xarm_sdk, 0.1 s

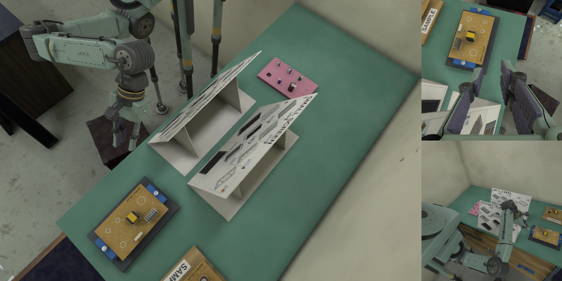R 626 356 236, 53 10 -84, 17 -98 -1, 28. Base. Camera 727 700 925, -33 -21 -92, -59 80 3
arm.set_servo_cartesian([625.7, 356.1, 236.3, -179.6, -32.9, 9.8])
arm.set_gripper_position(199)
base.move(0.0, 0.0, 0.0)

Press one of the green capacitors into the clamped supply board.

arm.set_servo_cartesian([570.5, 349.7, 246.4, -180.3, -32.6, 16.4])
base.move(-0.2, 0.0, 0.0)
